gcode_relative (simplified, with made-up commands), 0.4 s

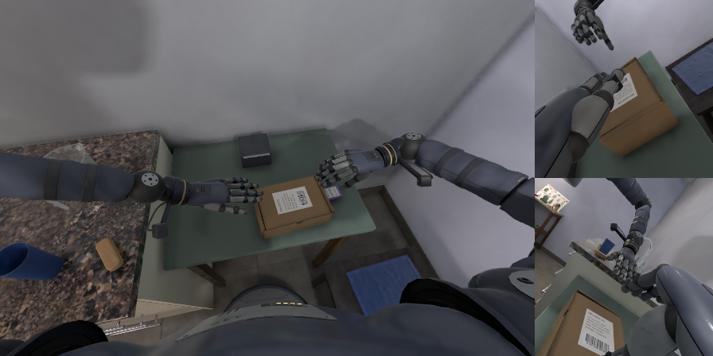R 409 -230 177, -9 62 -78, -12 77 63, 85, tips 15 -2 125, 21 96 127, 4 100 125, -12 100 122, -28 100 105. L 377 74 134, -1 -26 -96, -15 95 -26, 29, tips 56 -104 74, 27 -144 96, 5 -151 105, -18 -145 97, -40 -123 85. Base. Head -6 56. Camera 121 -7 670, 56 -6 -83, -11 -99 0

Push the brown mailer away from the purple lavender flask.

T1 G91 G1 X16.8 Y-30.5 Z-40.0 A-6.6 B-0.8 C0.0 S65.1
T1 M100 (thumb) 0.1 1.9 -0.2
T1 M100 (index) -0.1 -4.8 0.2
T1 M100 (middle) 0.1 -7.1 0.0
T1 M100 (ring) 0.1 -5.6 0.1
T1 M100 (little) -0.2 -3.0 0.6
T2 G91 G1 X0.0 Y0.0 Z0.0 A0.0 B0.0 C0.0 S28.9
